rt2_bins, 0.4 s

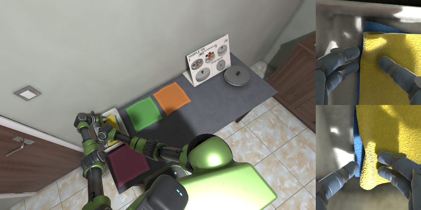R 584 211 824, 12 -1 -99, -5 -100 0, 25, tips 0 -22 145, 12 20 146, -12 20 147. L 753 201 824, 18 -1 -98, -5 -100 0, 25, tips 0 22 145, 12 -20 146, -12 -20 147. Base. Camera 72 -84 1980, 44 -15 -89, -50 -86 -10

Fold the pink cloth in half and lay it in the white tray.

0 128 131 132 128 128 128 201 128 129 128 128 127 128 128 128 128 128 131 132 128 128 128 201 128 127 128 128 128 128 128 129 128 128 128 128
